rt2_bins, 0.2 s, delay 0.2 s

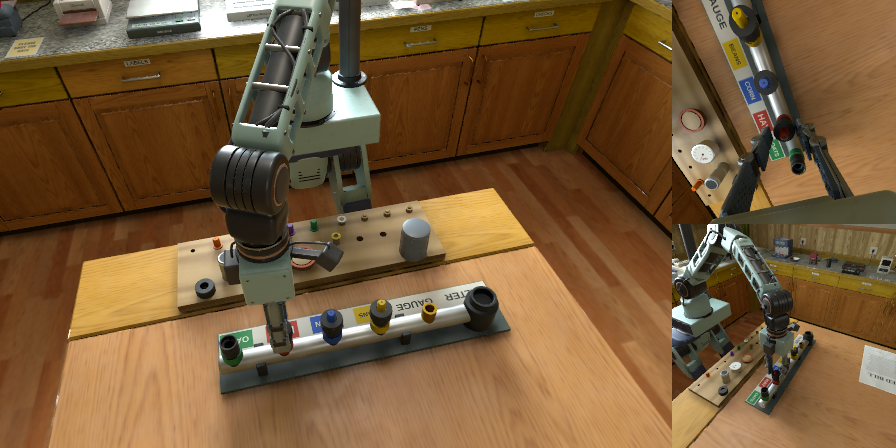R 594 -146 109, 0 0 -100, 100 -8 0, 43. Base. Camera 976 -138 694, -69 15 -71, 23 97 -2

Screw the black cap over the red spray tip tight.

0 128 128 128 128 128 139 210 128 128 128
